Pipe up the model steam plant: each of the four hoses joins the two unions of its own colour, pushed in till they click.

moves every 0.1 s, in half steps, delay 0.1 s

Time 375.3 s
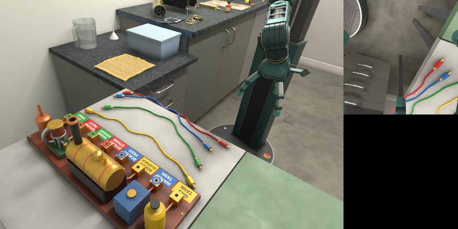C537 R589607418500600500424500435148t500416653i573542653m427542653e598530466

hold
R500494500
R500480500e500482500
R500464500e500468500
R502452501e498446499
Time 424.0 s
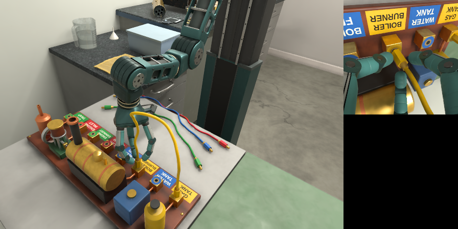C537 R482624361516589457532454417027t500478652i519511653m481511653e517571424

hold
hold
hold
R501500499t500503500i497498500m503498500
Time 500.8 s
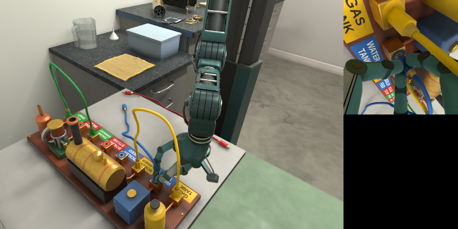C537 R501628349439578489423438484017t500490646i517510651m482510651e535572417

R496488499501500487500t500488505i503502501m497502501
R494486497503500483500t500492503
R494486497504500482500t500496502m500500501
R493488499503500483500t500498501
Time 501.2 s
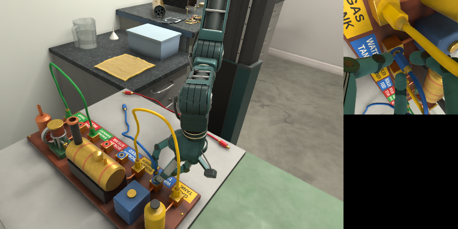C537 R500625349448585490417447483030t500477652i520512652m479512652e531570415

R493488499501500484500t500499501
R493492499501500490500
R496496501501500496500
hold
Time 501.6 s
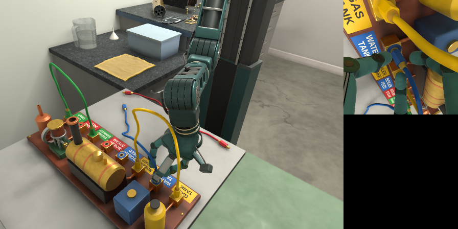C537 R499624348455589491413454482031t500476653i520512652m479512653e529568414

hold
hold
Rt500505500i496498500m505497500
hold
Rt500505500m505497500
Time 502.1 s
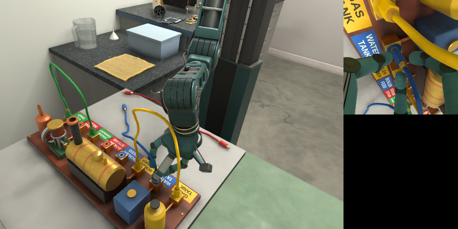C537 R499624349455589491413454482024t500480653i518510652m482510653e529568414

Rt500505500i496498500m505497500
Rt500505500m505497500
Rt500505500i496498501m505497500
Rt500505500i496498500m505497500
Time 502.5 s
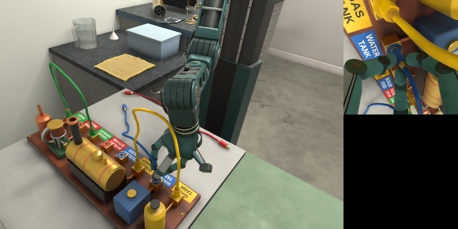C537 R499624349455589491413454482013t500486653i514508653m487507653e529568414

Rt500505500i496497500m501499500
Rt500501500m500500499
Rt500511494i485491491m516491490
R499500499t500520487i475485481m528484480
Rt500522486i472484479m529483478
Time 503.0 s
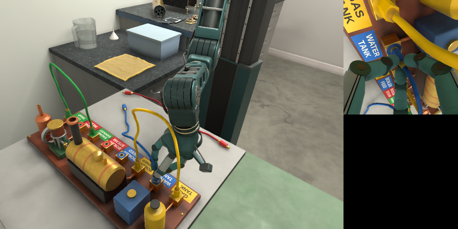C537 R499624349455589491413454482007t500490652i511507653m489506652e529568414

Rm528484479
Ri474485480
hold
hold
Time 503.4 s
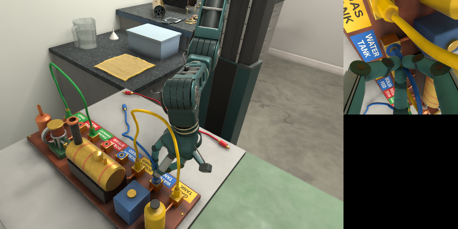C537 R499624348455589491413454482003t500491651i509505652m491505652e528568414

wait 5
R501500499
R501502499
R503506500500500497500
R503512500t500522487i473485479m528484478
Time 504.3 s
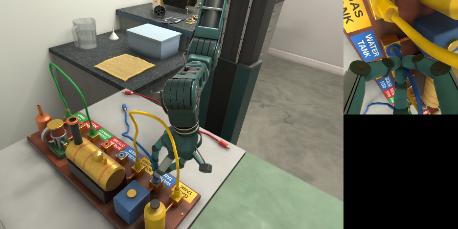C537 R499624348455589491413454482003t500491651i509505652m491505652e528568413

R504520501501500499500t500524484i470483475m531482474
R504526501504500499500t500527482i468481471m534481470
R504532501t500528480i466481469m535480468
R504536501504498496500
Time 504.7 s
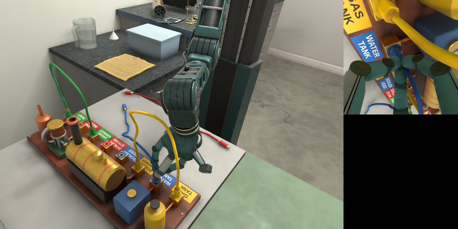C537 R499624348455589492413454483003t500491651i509505652m491505651e528567413

R501538501
R501534501
R501532501
R501526501504500496500
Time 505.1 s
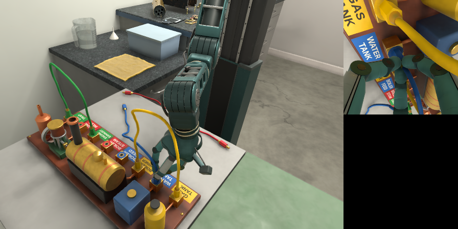C537 R499625349455589491413454483003t500491651i509505652m491505651e528567412

R503516500503500497500
R503508500500500497500
R503502500
R503498500
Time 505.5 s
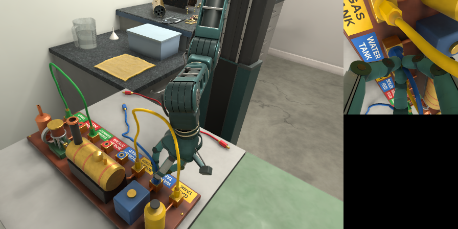C537 R499625348455589491413454483003t500492651i509505652m491505652e529568414

hold
hold
Rt500524483i467481469
R503498500499498501500t500515489i475486479m526485478
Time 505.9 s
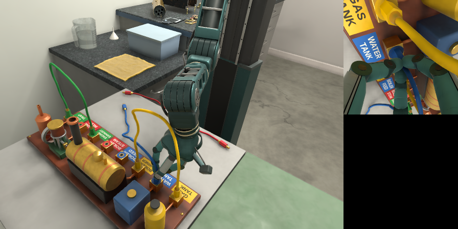C537 R499625349456589492412455483001t500494649i509505652m491505652e529568414

R509494503497492506500t500498498i493496493m506496493
R516492507499486510500t500485503i508505500m491505500
R523488514499478516500t500481505i510506501m489506501
R530484523498472520500t500486504i510506501m489506501
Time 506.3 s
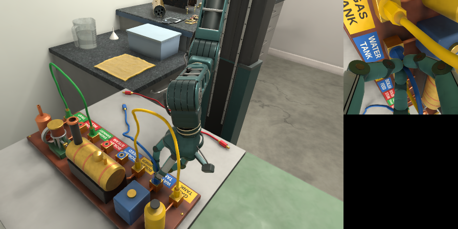C537 R501624349452587488416451477012t500486650i513508651m488507651e532571417

R529488531498468520500t500495501i505503501m495503501
R523494534498468520500i501500500
R513500541500468520500
R507506551502468518500
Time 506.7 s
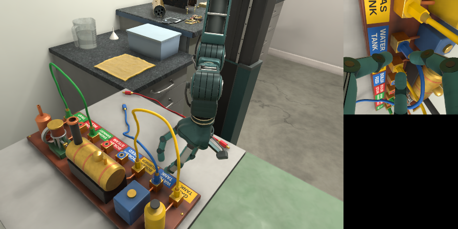C537 R506622355445579474432439460029t500477652i520512652m480512652e538578429

R497512564503468517500
R487516577507468515500
R476520588512468514500
R465522594514470511500
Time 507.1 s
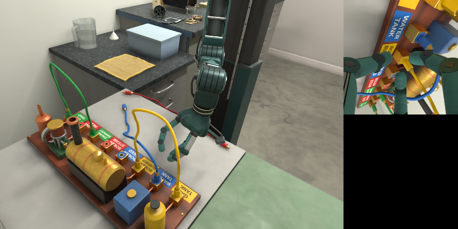C537 R505624369443574463451434443029t500477652i520511652m480511652e540583447

R458520596517472508500
R454516594520474508500
R452512593523474508500
R451508591526474505500
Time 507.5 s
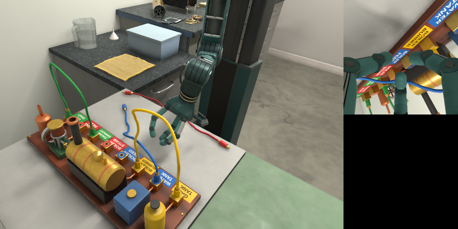C537 R496628389447575461469440427029t500477652i520511652m480511652e543584462

R449504587527476504500
R449502582530478504500
R449500576531478502500
R452500570533480501500
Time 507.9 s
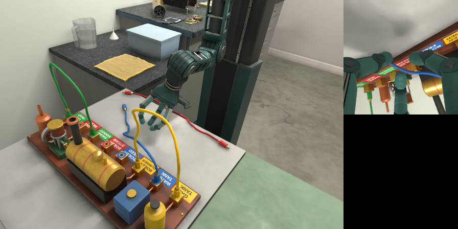C537 R485629408452581467485455412029t500477652i520511652m480511652e546584466

R452500565533484501500
R453500557534484499500
R457498553535486495500
R461500549535488495500
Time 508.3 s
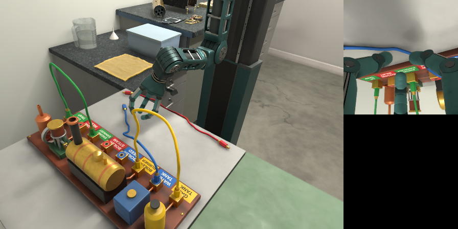C537 R476629422456588481497478403029t500477652i520511652m480511652e544584463

R464498543535488495500
R467498540537488494500
R470498537537490494500
R472498534537492494500
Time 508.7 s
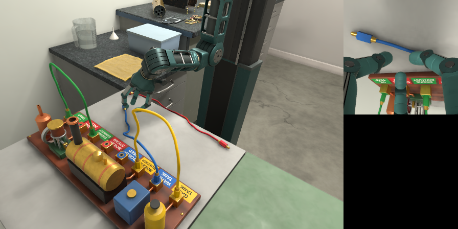C537 R468629432462592501505504400029t500477652i520511652m480511652e539584458

R475498529535492492500
R479502524535492492500
R481506520535494492500
R482510516537494491500
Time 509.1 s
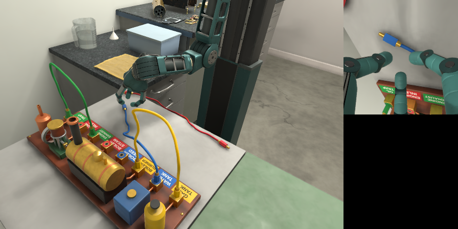C537 R463629439466591523512529405029t500477652i520511652m480511652e533583453

R485514510535496489500
R486518506535496489500
R487520502535496489500
R490522499535496489500
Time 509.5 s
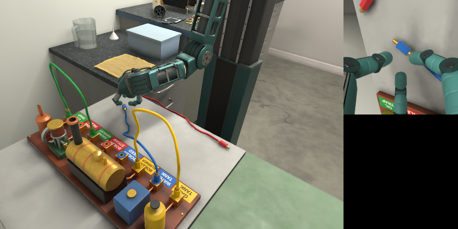C537 R460632442472584546518551416029t500477652i520511652m480511652e526581445

R496520499531496491500
R499516499525498494500
R501510499518498495500
R501506499513498496500
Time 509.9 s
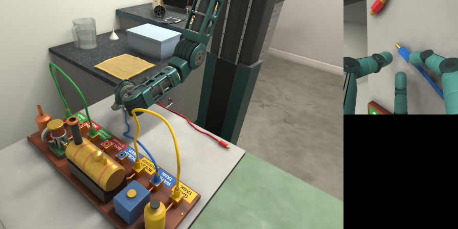C537 R459635442475574562523567429029t500477652i520511652m480511652e519577436

hold
hold
R500500500500500500500
hold
